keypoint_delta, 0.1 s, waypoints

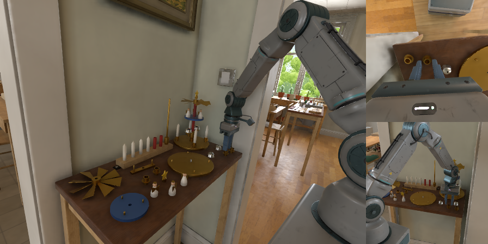R 237 325 788, 0 100 0, -61 0 -79, 28. Base. Camera 369, 3 27 96, 100 -9 0

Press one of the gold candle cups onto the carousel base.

R500499500501500499501500499 B500500500
